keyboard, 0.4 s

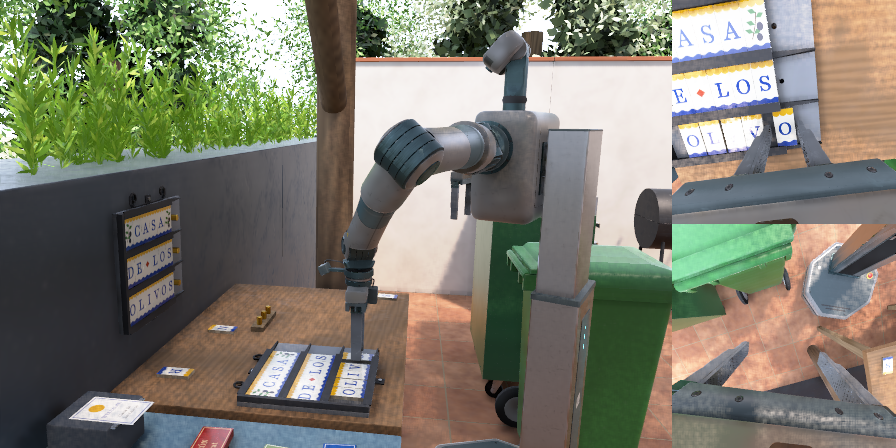R 482 331 2051, 0 100 0, -56 0 -83, 128. L 58 531 1227, 0 100 0, 14 0 99, 46. Base. Camera 1367, 0 18 98, 100 -1 0

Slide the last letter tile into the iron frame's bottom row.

L> d18 r11 w82 e1
